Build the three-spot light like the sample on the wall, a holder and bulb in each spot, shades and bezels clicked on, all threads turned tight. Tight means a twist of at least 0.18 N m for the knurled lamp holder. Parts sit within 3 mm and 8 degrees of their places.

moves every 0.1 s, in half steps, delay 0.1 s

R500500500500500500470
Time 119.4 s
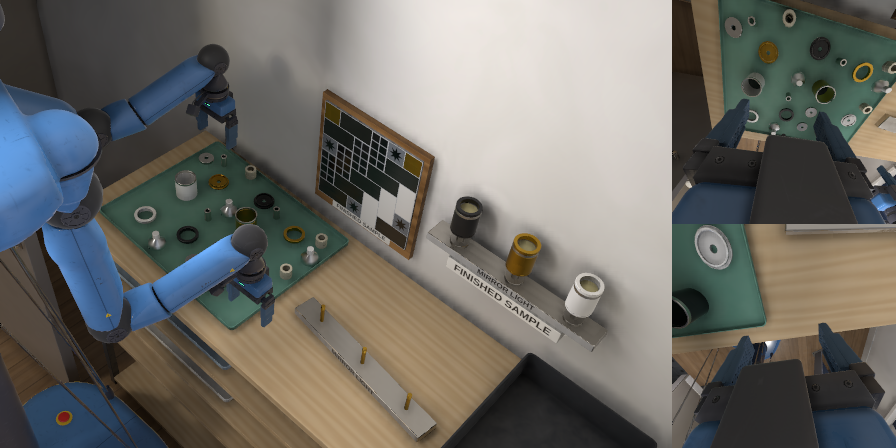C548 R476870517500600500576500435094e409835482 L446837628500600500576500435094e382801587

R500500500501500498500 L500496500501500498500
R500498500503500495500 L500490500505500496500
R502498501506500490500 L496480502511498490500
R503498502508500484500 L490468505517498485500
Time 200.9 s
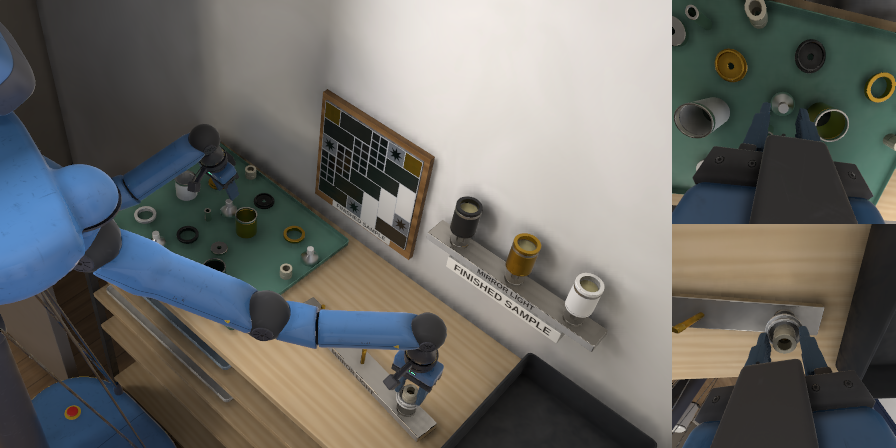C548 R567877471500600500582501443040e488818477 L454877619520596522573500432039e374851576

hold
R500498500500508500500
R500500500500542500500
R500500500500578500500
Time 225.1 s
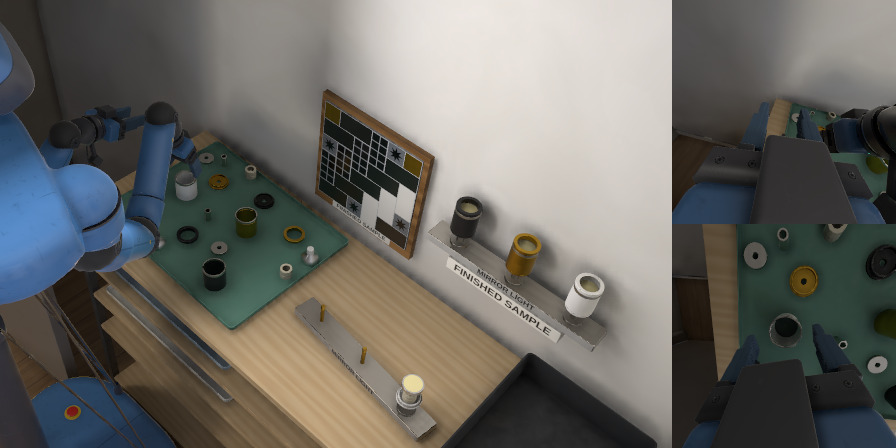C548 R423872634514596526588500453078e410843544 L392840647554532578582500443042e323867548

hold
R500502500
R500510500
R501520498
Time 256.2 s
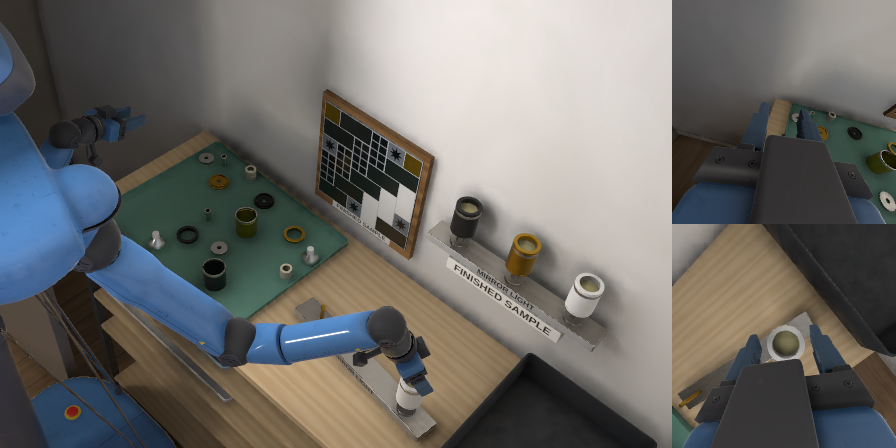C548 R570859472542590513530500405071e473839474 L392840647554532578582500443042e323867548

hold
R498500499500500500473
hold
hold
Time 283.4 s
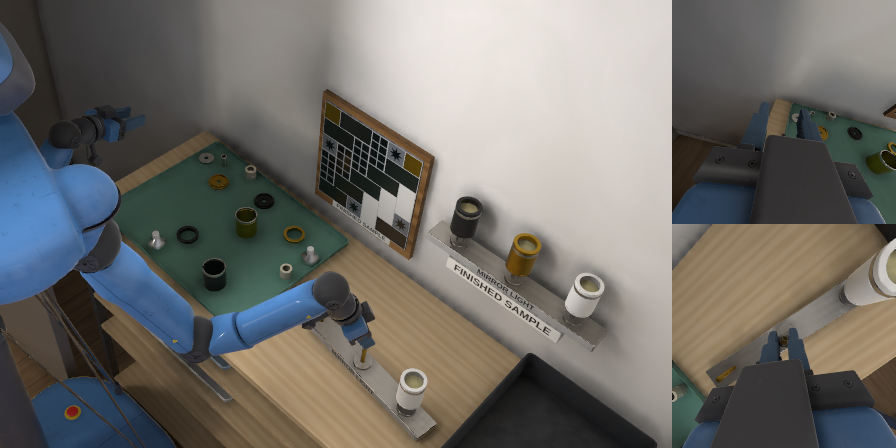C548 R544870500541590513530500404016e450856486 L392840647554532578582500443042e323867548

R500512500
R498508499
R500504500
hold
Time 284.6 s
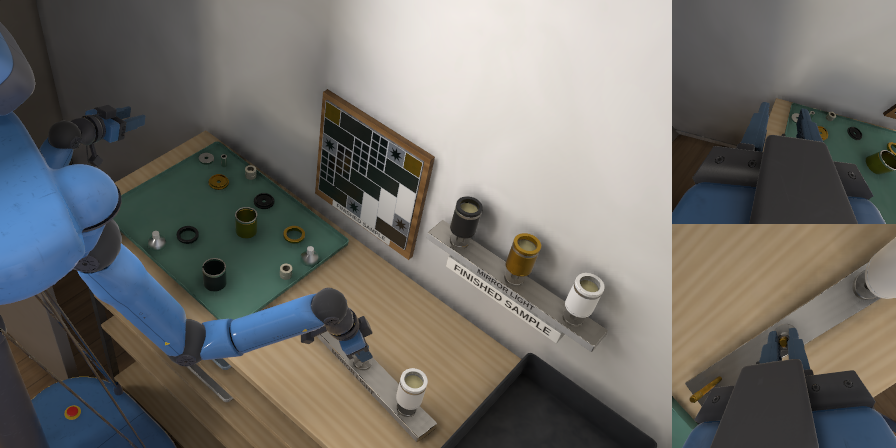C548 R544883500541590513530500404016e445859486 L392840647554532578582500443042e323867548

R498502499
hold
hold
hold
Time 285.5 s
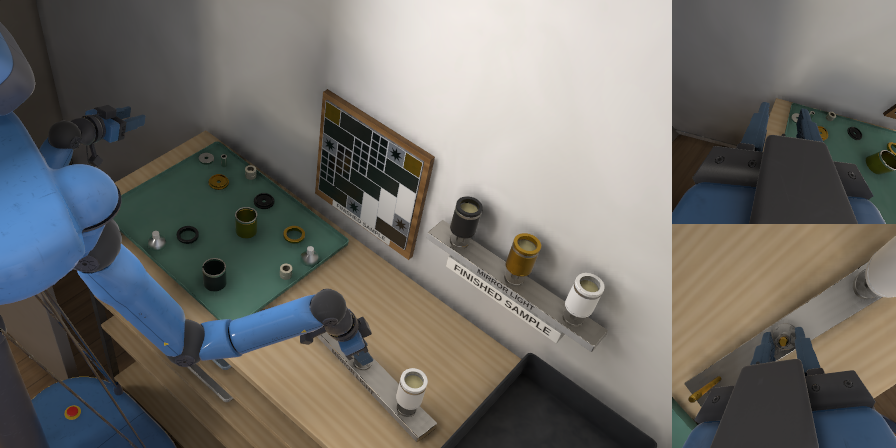C548 R544882500542590513530500404032e445859485 L392840647554532578582500443042e323867548

R494444510
R483454527500494500500
R470470547502492501500
R454486568499490502500
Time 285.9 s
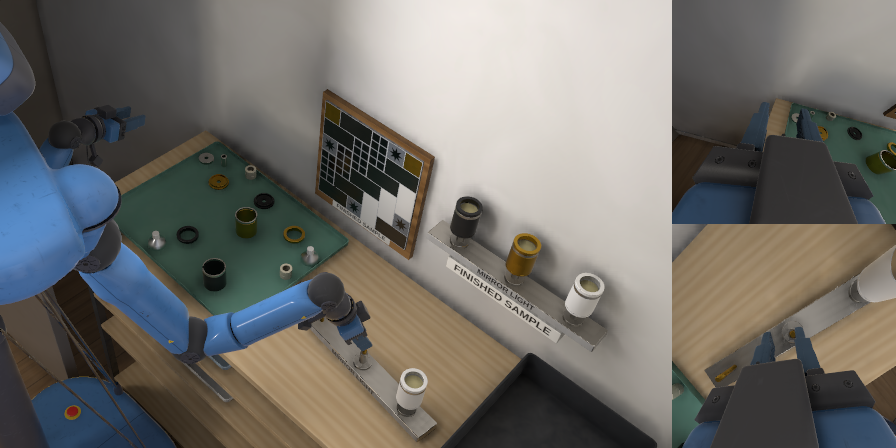C548 R541872504542590514533500406032e447858487 L392840647554532578582500443042e323867548

R443496582499488502540
R437502590500486500540
R437502595500486500540
R437502595500486500538
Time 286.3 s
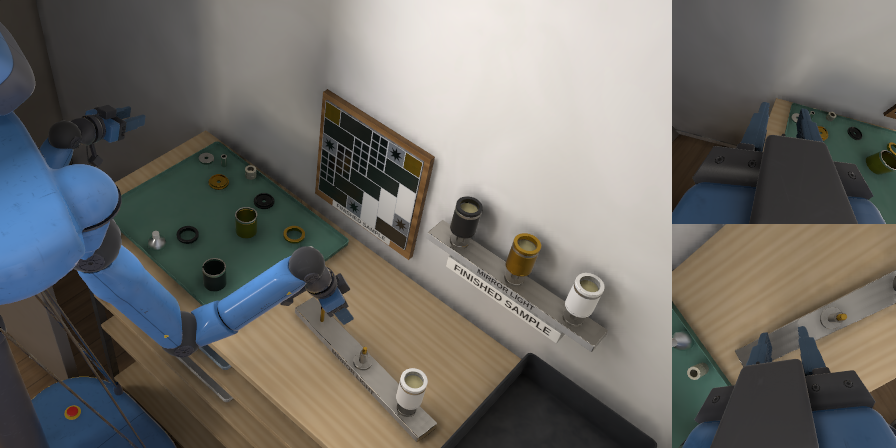C548 R529871523540590517541499409047e441860492 L392840647554532578582500443042e323867548

R436500592502486501500
R436502592502486501500
R438502593500486500500
R438502593500486500500
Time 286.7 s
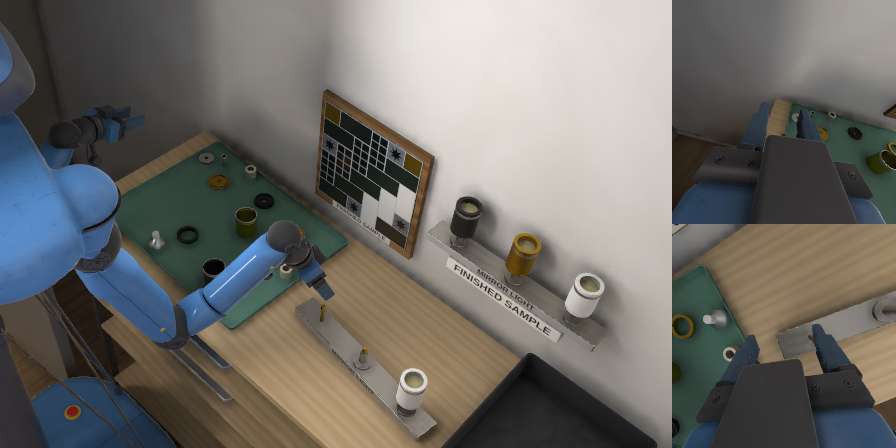C548 R515871544538590521551499414078e435862497 L392840647554532578582500443042e323867548

R436500592502486501500
R436502592502486501500
R436502592502486501500
R435500594500486500500
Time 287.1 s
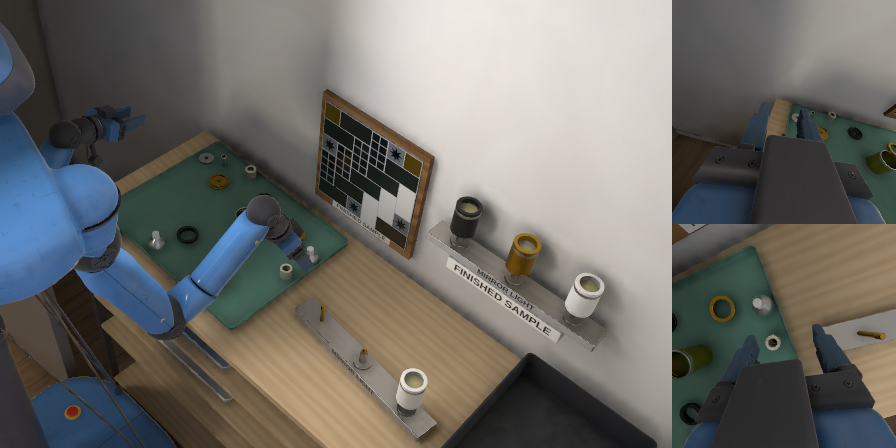C548 R501872564535590525559499419078e431862503 L392840647554532578582500443042e323867548

R437500595500484500500
R438500593502484501500
R436500592502486501500
R436500592502486501500
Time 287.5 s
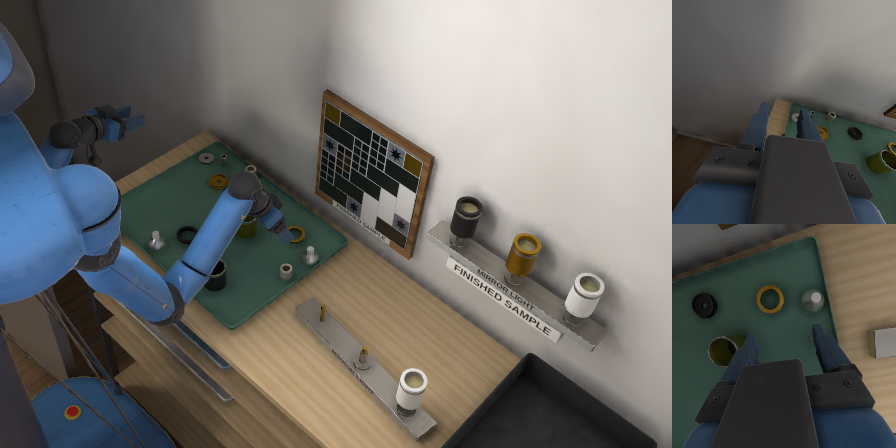C548 R487872585532590529568500426078e429860511 L392840647554532578582500443042e323867548

R436502592500486500500
R436500592500486500500
R435500594502486501500
R436500592502486501500
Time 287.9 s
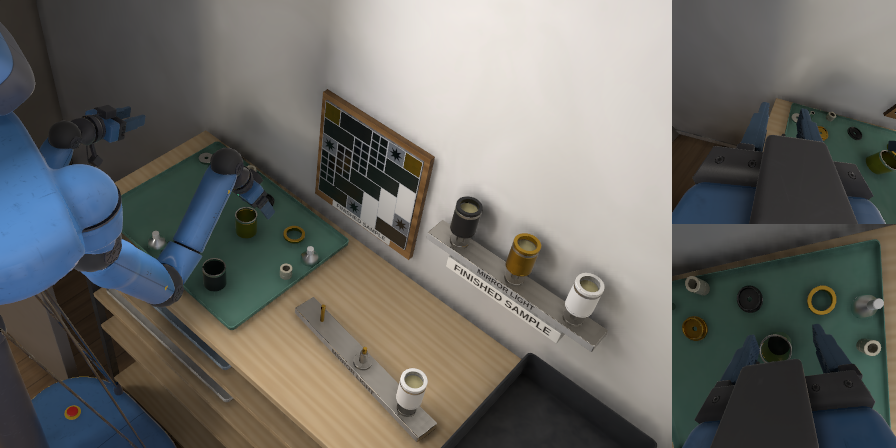C548 R473873606529590532575499434078e426856521 L392840647554532578582500443042e323867548

R436500592500486500500
R436500592500486500500
R436502592502486501500
R436504592502486501500
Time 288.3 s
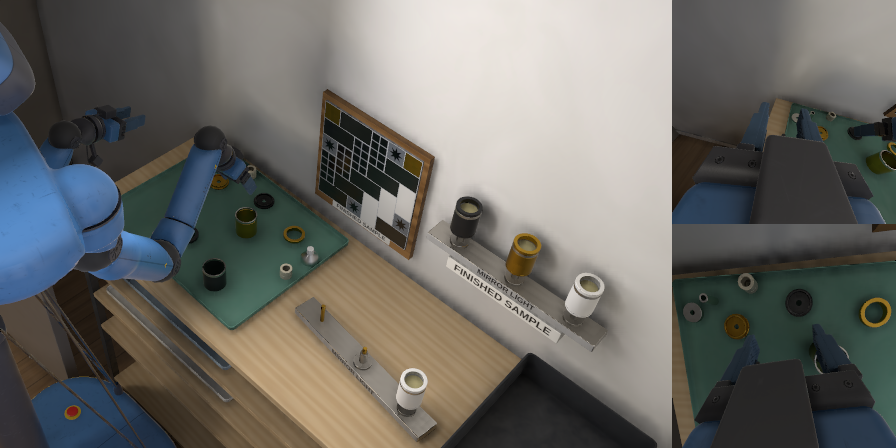C548 R459873627525590535581499442078e423850533 L392840647554532578582500443042e323867548

R438508589503486499500
R446522577503486499500
R457534563500488500500
R475536539500492500500
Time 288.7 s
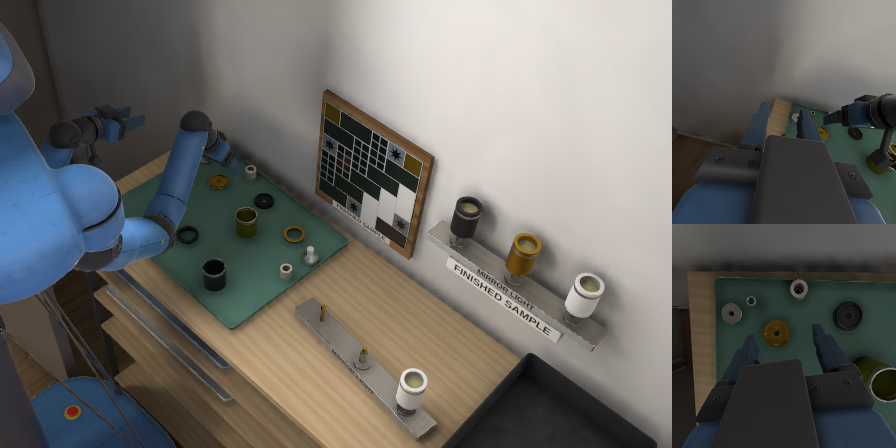C548 R446877645522590538587499451078e420841545 L392840647554532578582500443042e323867548

R490530515502496501500
R499518502502498501500
hold
hold
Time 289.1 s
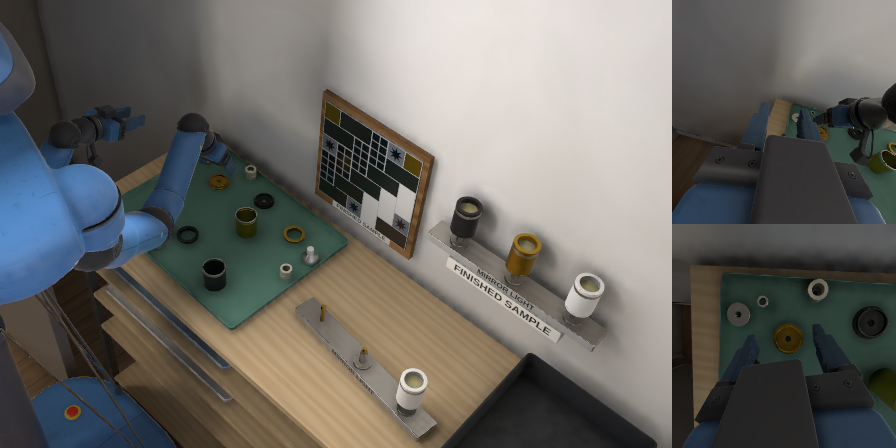C548 R444882649521590539588500453078e418838548 L392840647554532578582500443042e323867548

hold
R503514499
R503532499
R503546499
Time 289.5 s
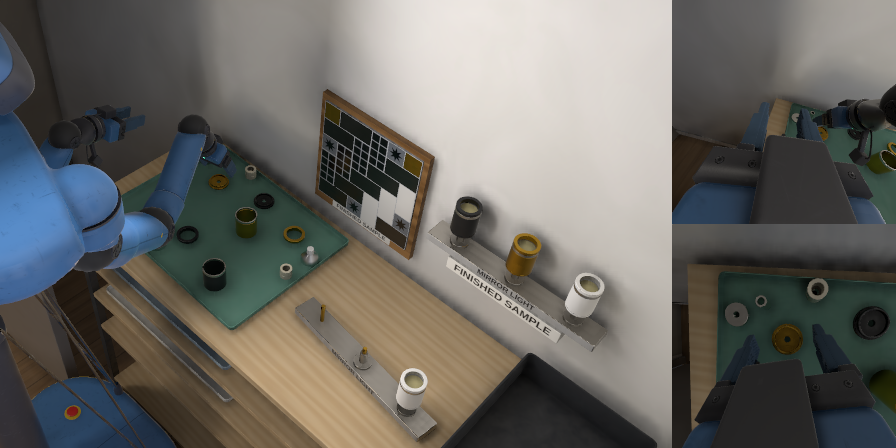C548 R444884649521590539588500453078e419838548 L392840647554532578582500443042e323867548

R501550498
R501540498
R500524500
R500510500
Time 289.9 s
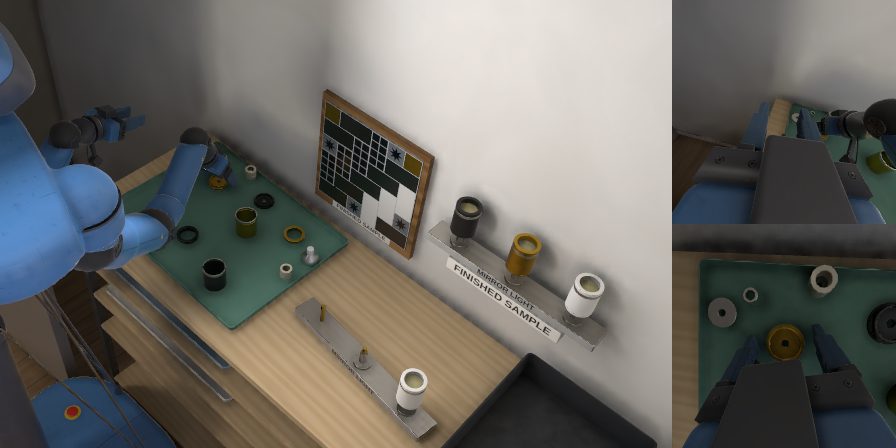C548 R445894649520590539588500453078e419839547 L392840647554532578582500443042e323867548

hold
hold
R500498500500500500464
hold
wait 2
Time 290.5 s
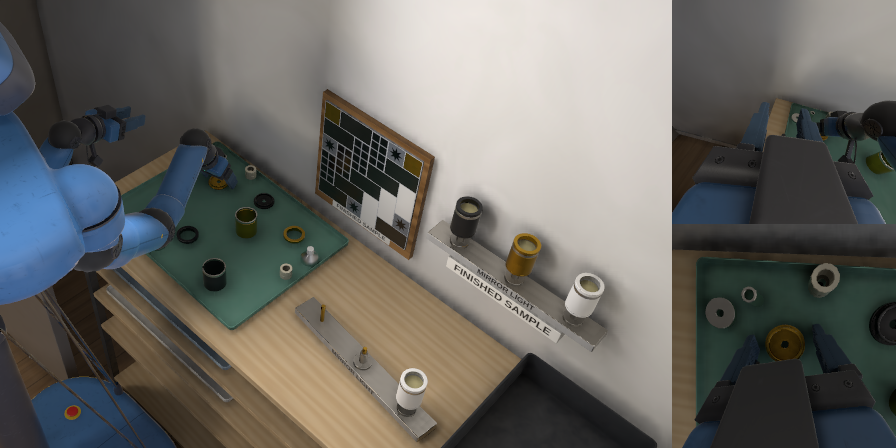C548 R445894649521590539588500453078e419839547 L392840647554532578582500443042e323867548

hold
hold
hold
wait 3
R501486498
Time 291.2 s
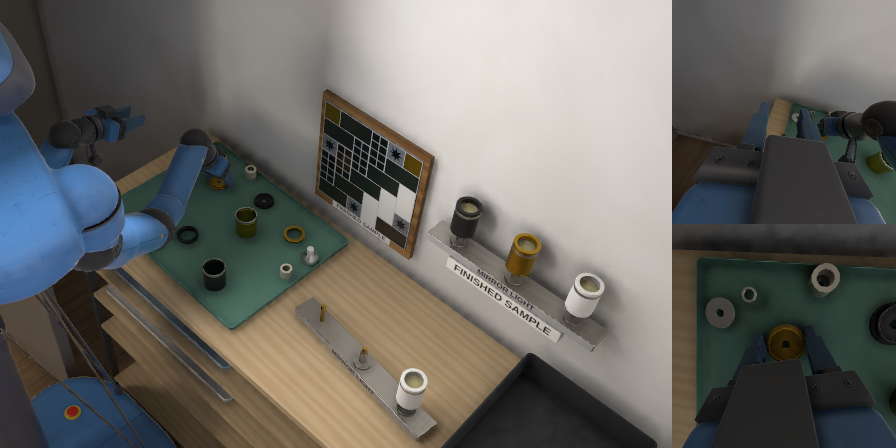C548 R445894649521590539588500453056e419839547 L392840647554532578582500443042e323867548

R503468495
R512450481500504500500
R525438464500506500500
R542442442500508500500
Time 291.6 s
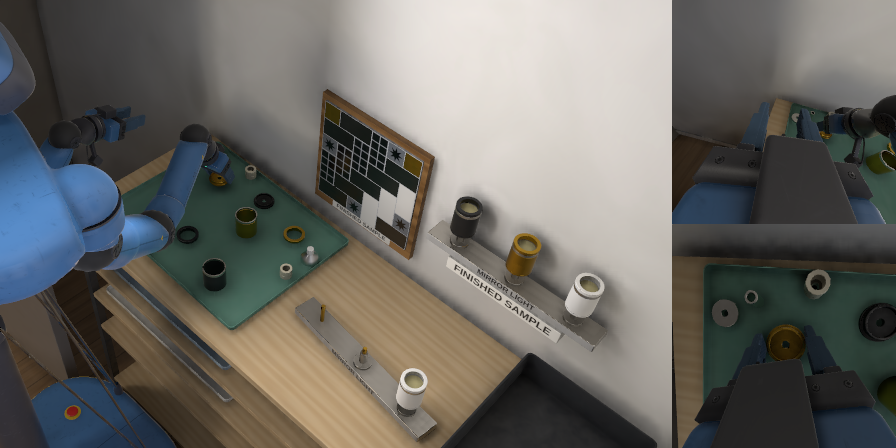C548 R446888647521590539588500452056e419840546 L392840648554532578582500443042e323867548

R555452421500510500500
R562468411498510499500
R564480408498510499500
R565486406499510502500
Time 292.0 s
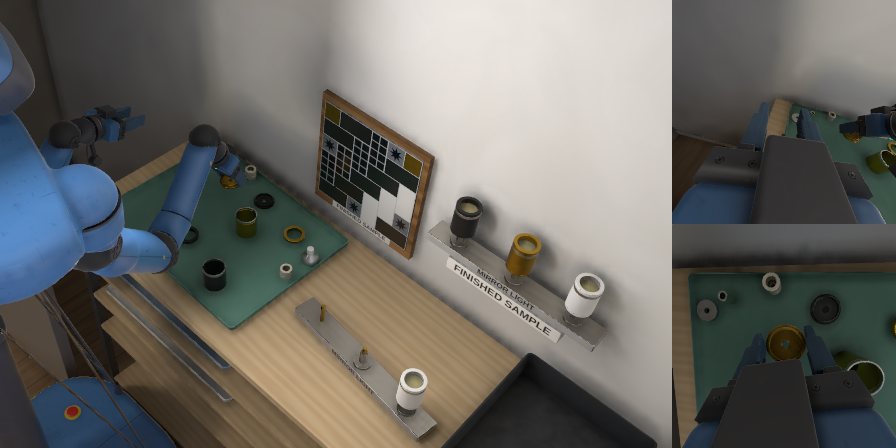C548 R457877631524590537585500447056e422848536 L392840647554532578582500443042e323867548

R565488406499508502500
R567488407498508499500
R567490407498510499500
R566490405500510500500
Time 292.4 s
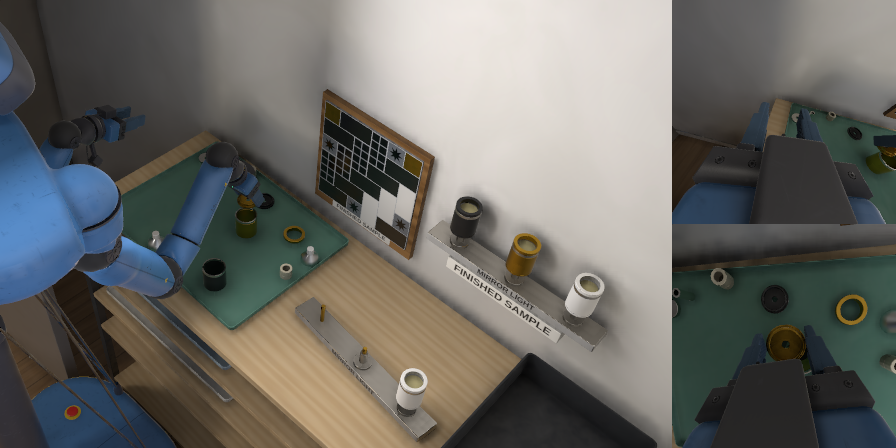C548 R471874611526590536581500441056e426855524 L392840647554532578582500443042e323867548

R566490405500510500500
R565488406498510499500
R566488409498510499500
R566490409500510500500
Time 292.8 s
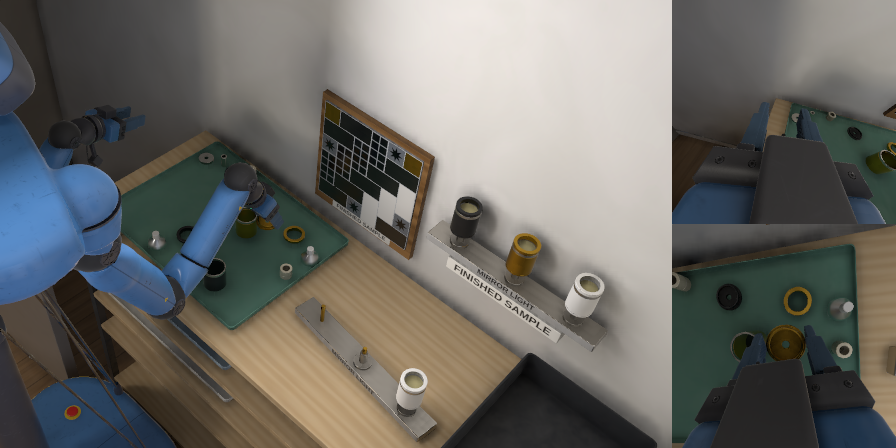C548 R485872590528590534577500436056e429859513 L392840647554532578582500443042e323867548

R564488408500510500500
R565488406498510499500
R565488406498508499500
R564488408500508500500
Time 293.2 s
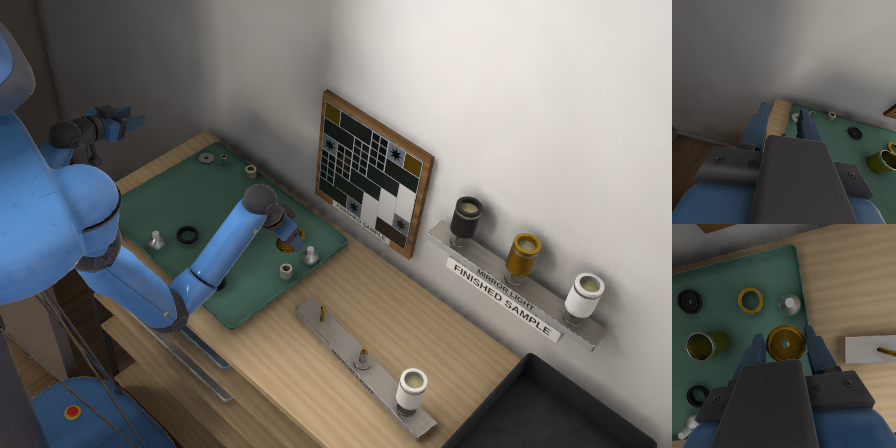C548 R499869570531590532572500430056e432861505 L392840647554532578582500443042e323867548

R564488408500510500500
R564488408498510499500
R564488408498510499500
R564488408500510500500
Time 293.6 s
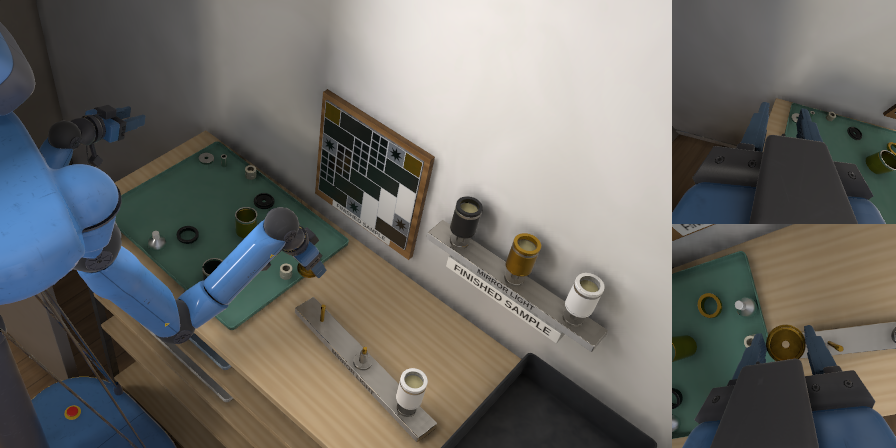C548 R513867549533590529567500426056e437860499 L392840647554532578582500443042e323867548

R567488407500510500500
R564488408498510499500
R564488408498510499500
R564488408500508500500
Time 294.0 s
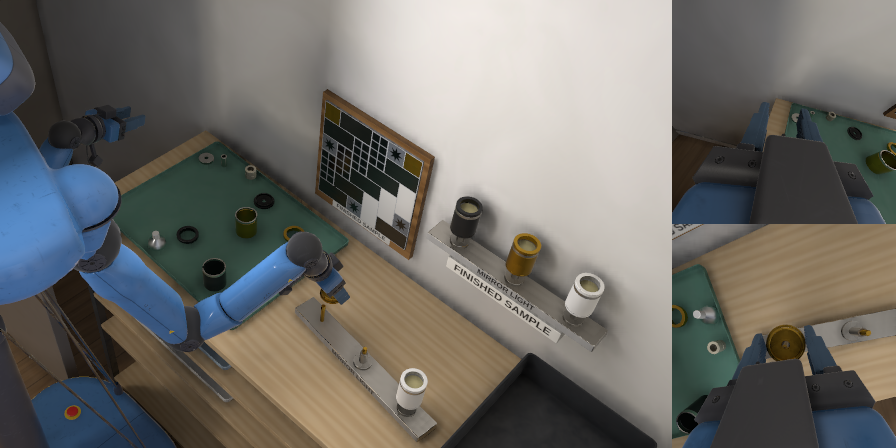C548 R527864529535590527561500421056e445858494 L392840647554532578582500443042e323867548

R563488410500508500500
R558492416498510499500
R549498427498508499500
R534506451501506498500
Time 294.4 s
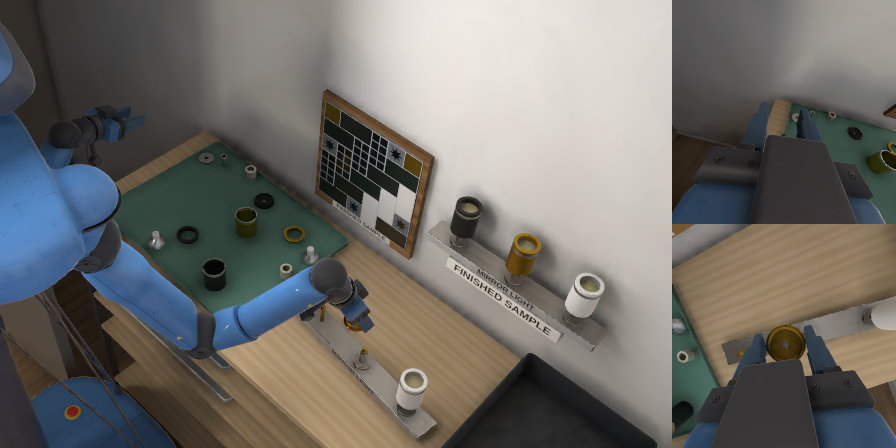C548 R541862509536590524556500417056e453854487 L392840647554532578582500443042e323867548

R517512473501504498500
R506510490
hold
hold
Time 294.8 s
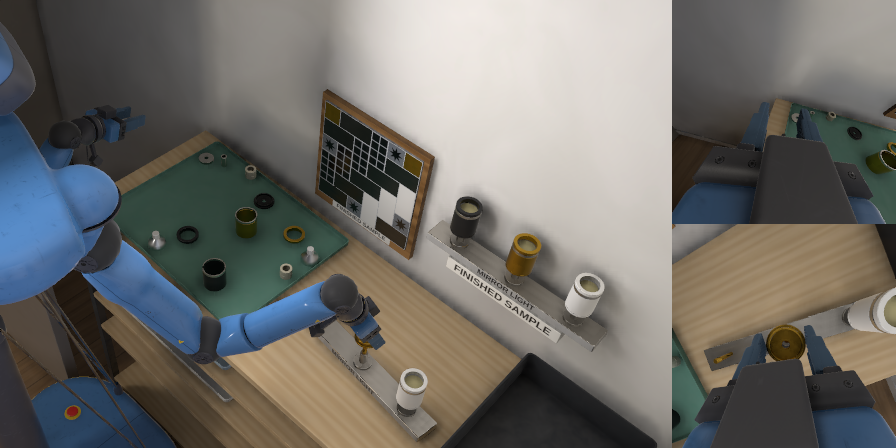C548 R546865501537590524554500416056e455853484 L392840647554532578582500443042e323867548

hold
R499506502
R497516501
R497528501
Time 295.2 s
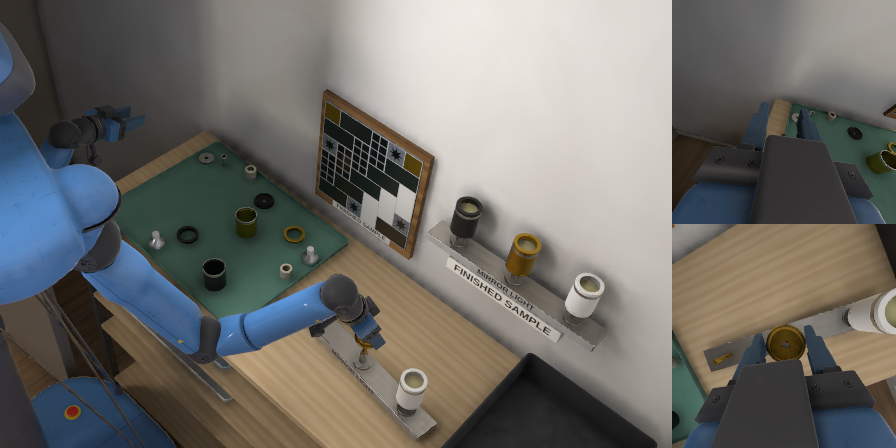C548 R546865501537590524554500416056e455854484 L392840647554532578582500443042e323867548

R497536501
R500530500
R500522500
R500516500
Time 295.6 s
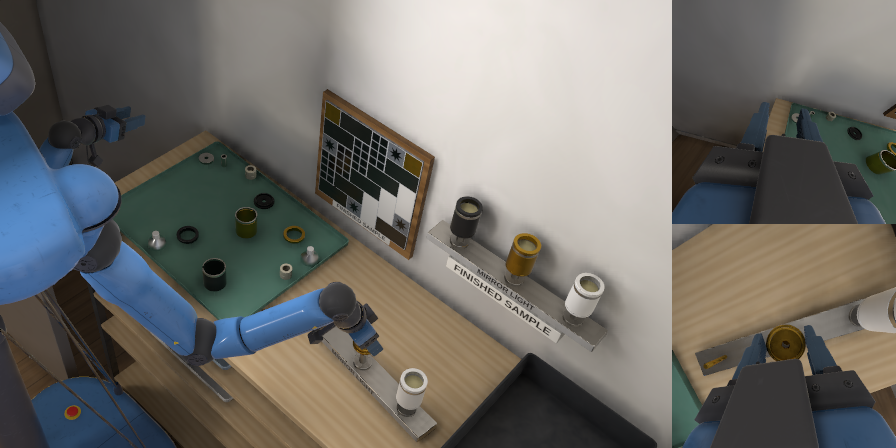C548 R545872502537590524554500416056e452855484 L392840647554532578582500443042e323867548

R500514500
R500514500
R498512499
R498506499
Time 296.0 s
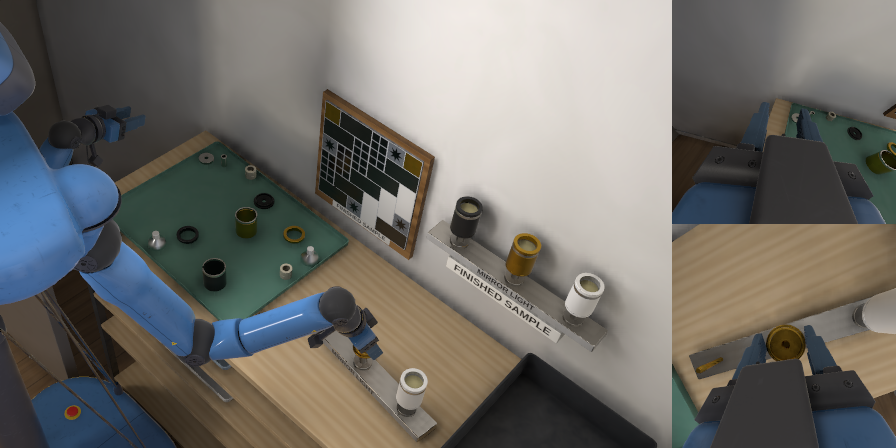C548 R545875502537590524554500416056e451856484 L392840647554532578582500443042e323867548

R500502500
hold
hold
R500504500
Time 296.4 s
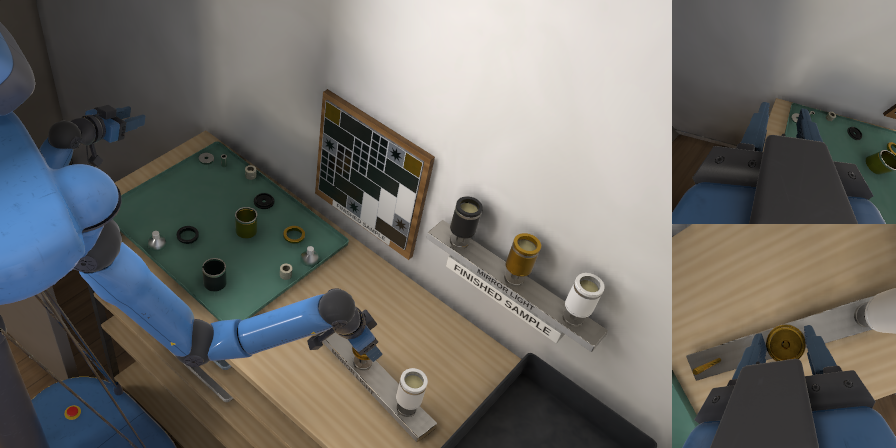C548 R545877501537590524554500416056e450856484 L392840647554532578582500443042e323867548

R500510500
R498512499
R498510499500500500516
R500506500
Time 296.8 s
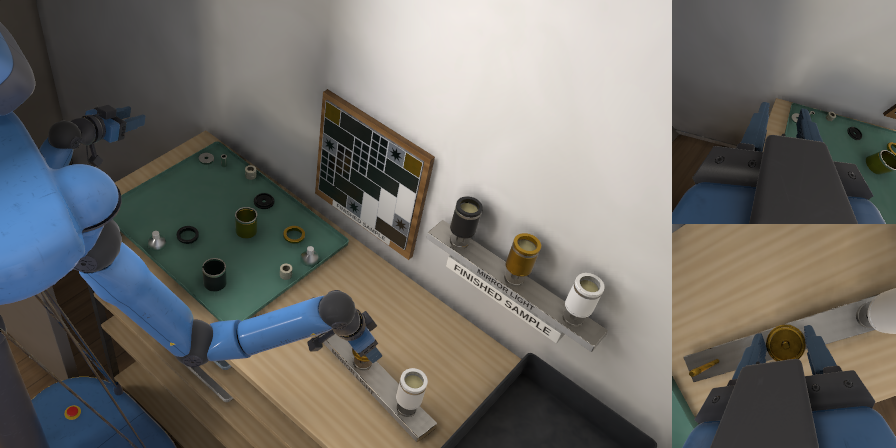C548 R545878501537590524554500416056e450857484 L392840647554532578582500443042e323867548

hold
hold
hold
hold
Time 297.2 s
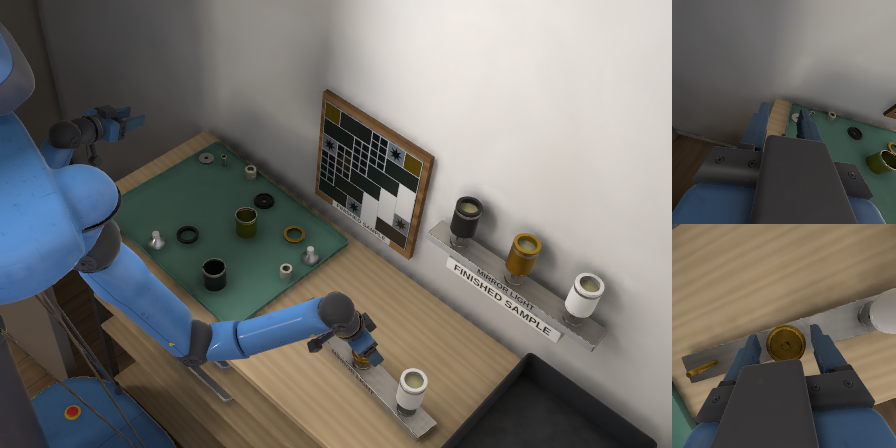C548 R545879502537590524554500416072e449857484 L392840647554532578582500443042e323867548

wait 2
R500496500 L500496500
R500486500e500486500 L500486500e500486500
R500472500e499470502 L500472500e499470497
R500460500e500460500 L498460499e498460499
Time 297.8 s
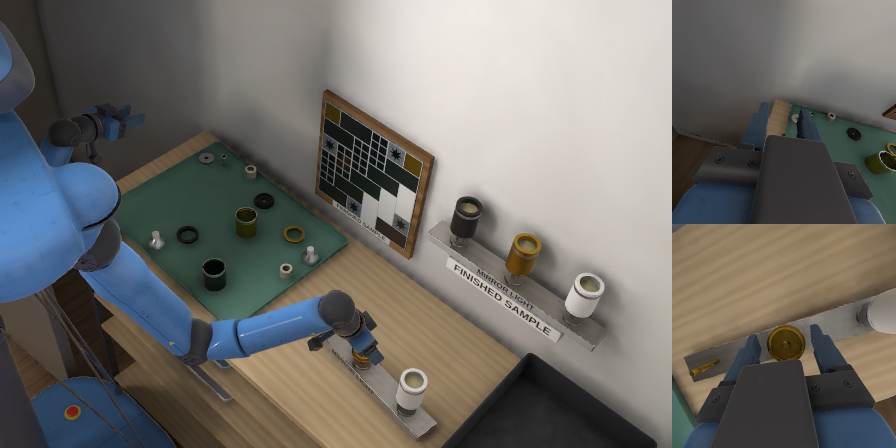C548 R545877502537590524554500416072e450856484 L392838647554532578582500443042e323866548

R497452501e502458501 L498452499e502460504
R498450499e502458501 L500450500e504460505
R500454500e502458501 L500454500e502460504
R500458500e502458501 L500458500e500460500
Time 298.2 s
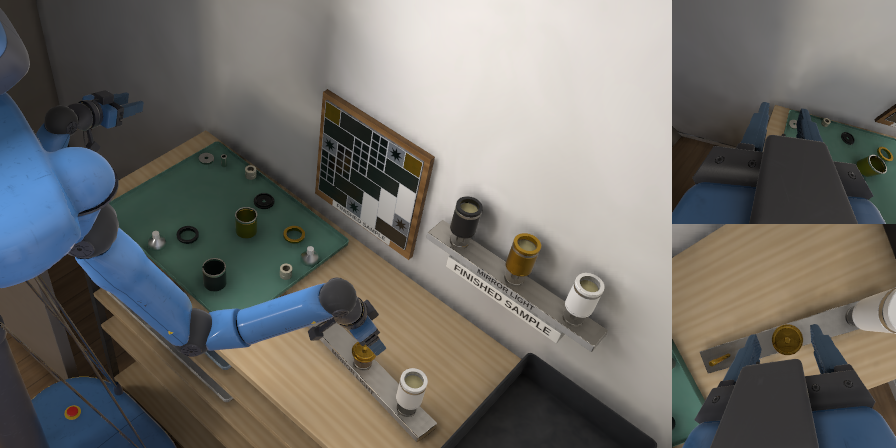C548 R545867501537590524554500416072e450847484 L392827647554532578582500443042e323857548

R500460500e500460500 L500460500e500460500
R500460500e500460500 L500462500e498460499
R500460500e500460500 L500460500e500460500
R500460500e500460500 L500460500e500460500
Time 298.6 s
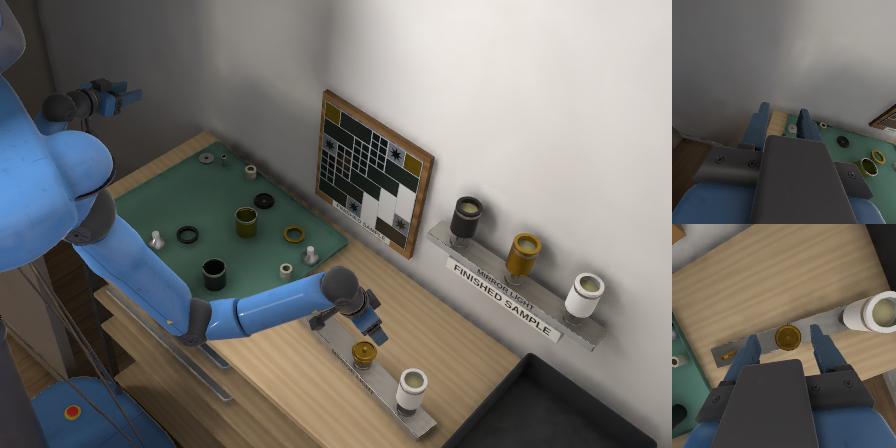C548 R545858502537590524554500416072e450838484 L392818647554532578582500443042e323848549

R500460500e500460500 L500460500e498460499
R500460500e500460500 L500460500e498460499
R498468499e497462501 L498468499e496460495
R498480499e496470500 L498480499e494466491
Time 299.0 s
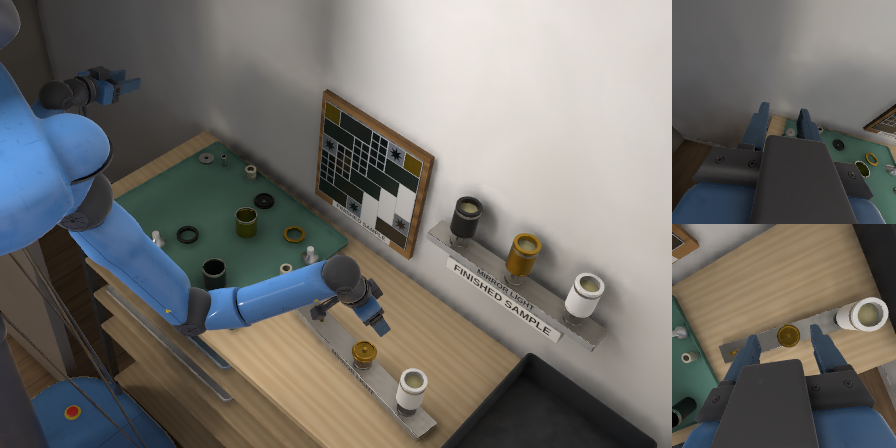C548 R545849502537590524554500416072e450829484 L392810647554532578582500443042e323839549

hold
hold
hold
hold
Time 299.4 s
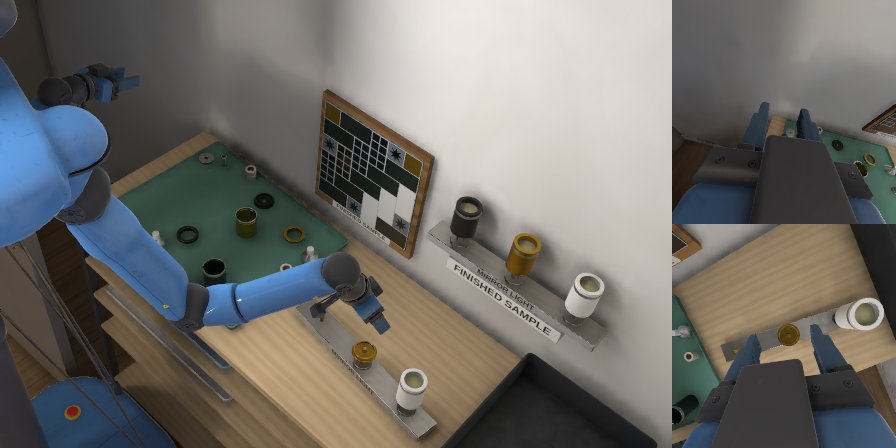C548 R545848501537590524554500416072e449825484 L391808647554532578582500443042e322835547

hold
R496502507497496501500 L500498500
R489506514497492501500
R479512525494484501500
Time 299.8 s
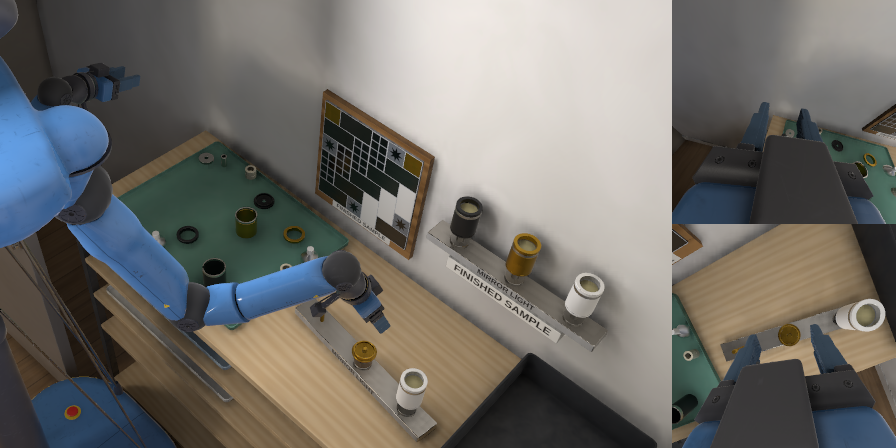C548 R545848503537590523555499417072e449825484 L392808647554532578582500443042e322835547

R470518535492476502500
R464522546490468501500
R459526552489464502500
R457528556488464504500
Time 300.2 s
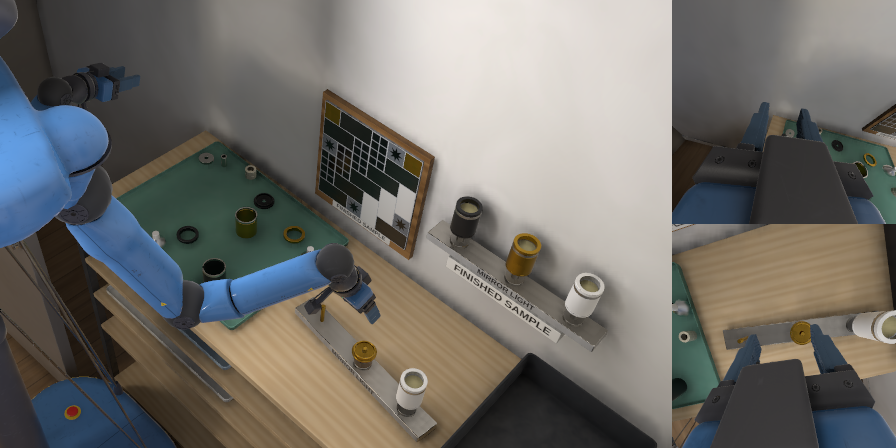C548 R538852511531592524571495430072e446827487 L392808647554532578582500443042e322835547

R458528554489464502478
R457526553489464502500
R457526553489464502500
R458526551489464502500
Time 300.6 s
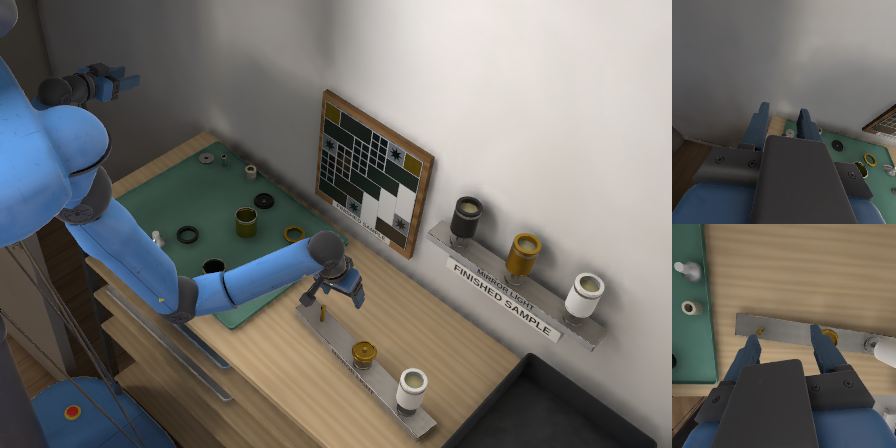C548 R529859523522595523587491452072e442828490 L392808647554532578582500443042e322835547

R458528551488464504500
R458528554488464504500
R459526552489464502500
R458526551489464502500
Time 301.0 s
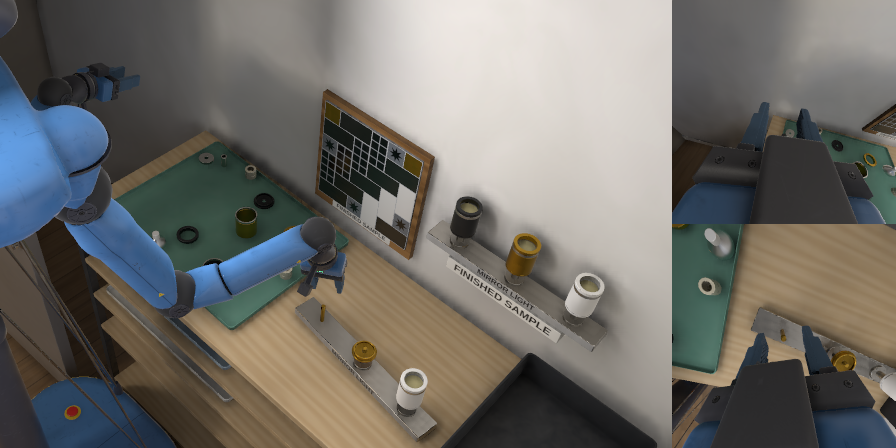C548 R519865535514597519597490479050e440828494 L392808647554532578582500443042e322835547

R458528551489464502500
R458526551489464502500
R458526551489464502500
R459526552489464502500
